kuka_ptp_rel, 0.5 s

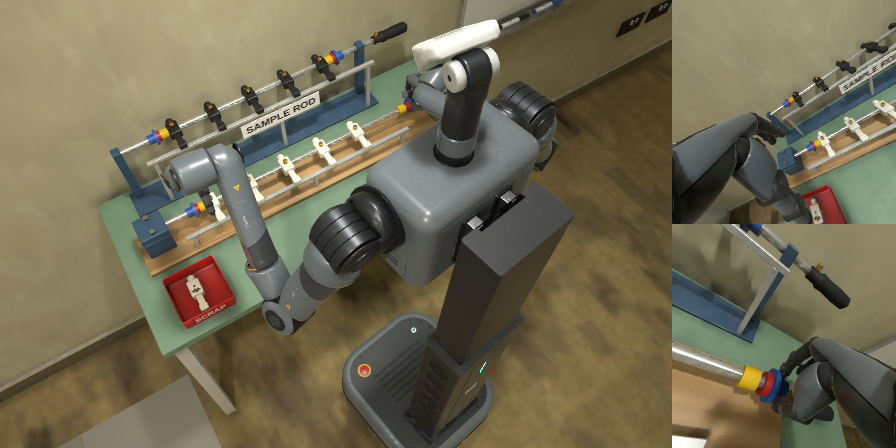R joints -2 32 -9 93 6 -56 41, 539 -423 90, 0 -3 -100, 91 -41 1, 10, tips 16 28 123, 25 64 124, 6 45 63, -14 43 56. L joints 8 20 13 137 24 -109 8, 467 336 372, 0 0 -100, -100 0 0, 96, tips 17 13 122, 29 -106 123, 6 -107 125, -18 -107 121. Torso joints 834. Base. Camera -324 515 1390, 44 -30 -85, -63 -78 -4

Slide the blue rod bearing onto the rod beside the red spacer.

R: PTP_REL {A1 2.66, A2 -7.33, A3 -5.89, A4 1.31, A5 -9.91, A6 -5.44, A7 5.92}
R: GRIP(0.0)
L: PTP_REL {A1 0.01, A2 0.01, A3 0.02, A4 -0.06, A5 0.02, A6 0.03, A7 -0.02}
